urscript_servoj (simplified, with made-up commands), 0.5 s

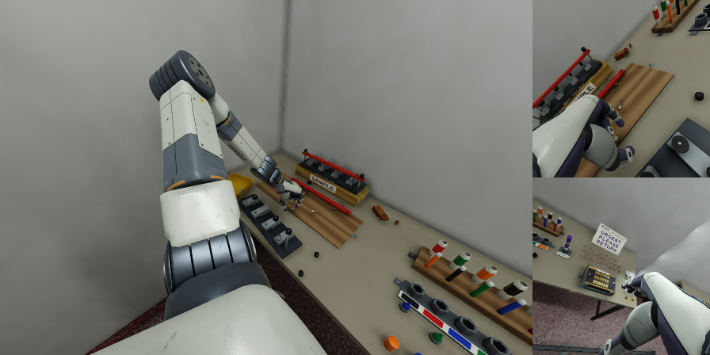R joints -50 83 105 110 96 -107 13, 338 -498 434, 0 0 -100, 100 0 0, 96, tips 15 -12 123, 21 106 124, 4 106 125, -13 107 122, -28 104 102. L joints -3 121 -49 114 45 8 64, 378 507 92, 0 -8 -100, -100 8 -1, 21, tips 15 -22 124, 15 -72 126, 7 -43 74, -10 -40 66, -22 -39 60. Torso joints 738. Base. Head 67 36. Camera 84 80 609, 32 74 -59, 92 -40 0
right: servoj([-0.8773, 1.4469, 1.8332, 1.9155, 1.6734, -1.8635, 0.2351])
right: rq_move(0)
right: set_thumb([0.015, -0.012, 0.123])
right: set_index([0.021, 0.106, 0.124])
right: set_middle([0.004, 0.106, 0.125])
right: set_ring([-0.013, 0.107, 0.122])
right: set_little([-0.028, 0.104, 0.102])
left: servoj([-0.0444, 2.1179, -0.8598, 1.9917, 0.7836, 0.1339, 1.1146])
left: rq_move(200)
left: set_thumb([0.015, -0.022, 0.124])
left: set_index([0.015, -0.072, 0.126])
left: set_middle([0.007, -0.043, 0.074])
left: set_ring([-0.010, -0.040, 0.066])
left: set_little([-0.022, -0.039, 0.060])
set_torso([0.738])
set_base([0.000, 0.000, 0.0000])
set_head([1.1642, 0.6304])

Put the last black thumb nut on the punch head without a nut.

left: servoj([0.0318, 1.9917, -0.7697, 1.9265, 0.9215, -0.1916, 1.2504])
left: set_thumb([0.015, -0.021, 0.124])
left: set_middle([0.006, -0.043, 0.074])
left: set_little([-0.021, -0.039, 0.060])
set_base([0.000, 0.000, 0.0002])
set_head([1.1631, 0.6304])
